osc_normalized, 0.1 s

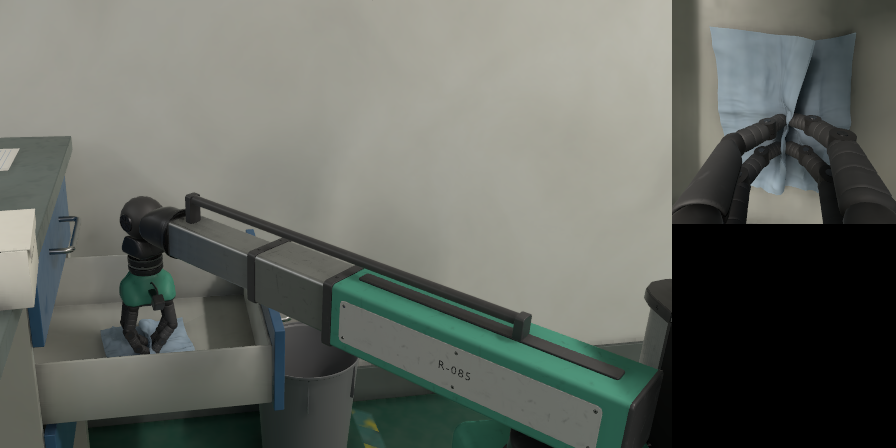R 562 -585 435, 0 0 -100, 95 31 0, 0, tips 18 -3 146, 18 12 146, -18 6 146, -18 -8 146. Camera 459 675 1180, -17 -91 -38, -99 16 4

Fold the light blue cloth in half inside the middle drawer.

[0.000, 0.000, 0.055, 0.000, 0.000, 0.000, 1.00, 0.000, 0.000, 0.000, 0.000, 0.000, 0.000, 0.000, 0.000, 0.000, 0.000, 0.000, 0.000]
